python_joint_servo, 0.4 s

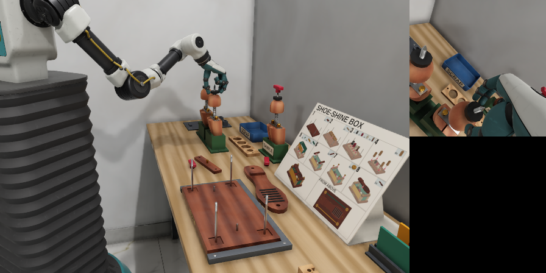R joints 31 16 85 -2 -84 26, 573 -387 259, 0 0 -100, 86 -51 0, 41, tips 15 19 124, 23 75 125, 7 75 125, -10 40 66, -21 39 60. Torso joints 453. Base. Camera -636 -1089 536, 80 50 -33, 53 -85 -1
arm.servo_j([0.545, 0.272, 1.490, -0.042, -1.461, 0.450])
arm.gripper.move(0.041)
arm.move_thumb(0.015, 0.019, 0.124)
arm.move_index(0.023, 0.075, 0.125)
arm.move_middle(0.007, 0.075, 0.125)
arm.move_ring(-0.010, 0.040, 0.066)
arm.move_little(-0.021, 0.039, 0.060)
torso.move(0.453)
base.move(0.000, 0.000, 0.000)

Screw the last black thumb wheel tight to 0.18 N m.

arm.servo_j([0.580, 0.490, 1.441, 0.690, -1.432, -0.360])
